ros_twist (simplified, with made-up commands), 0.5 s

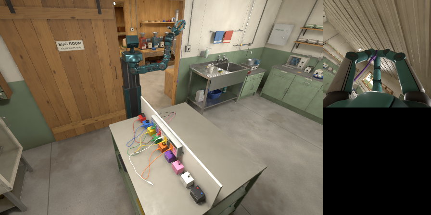R 282 461 1835, 1 70 71, 87 -36 35, 8, tips 0 -14 152, 7 4 150, -13 7 152. Base. Camera 1676 -507 1943, -73 40 -56, 46 89 3

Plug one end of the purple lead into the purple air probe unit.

twist: {linear: {x: 0.002, y: -0.002, z: 0.000}, angular: {x: 0.00, y: 0.00, z: 0.00}}
gripper: {position: 0.000}
thumb: {thumb_x: 0.000, thumb_y: 0.000, thumb_z: 0.000}
index: {index_x: 0.000, index_y: 0.000, index_z: 0.000}
middle: {middle_x: 0.000, middle_y: 0.000, middle_z: 0.000}
cmd_vel: {linear: {x: -0.010, y: 0.001}, angular: {z: -0.346}}
